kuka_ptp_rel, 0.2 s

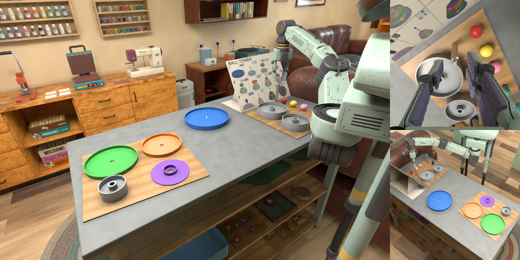R joints 83 111 -80 46 99 -111 -158, 564 -536 180, 0 0 -100, -82 -57 0, 36. Torso joints 592. Base. Camera 203 660 521, 56 -68 -48, -79 -61 -6

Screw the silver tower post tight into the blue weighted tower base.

PTP_REL {A1 2.03, A2 -2.41, A3 0.52, A4 4.58, A5 -0.67, A6 1.78, A7 2.16}
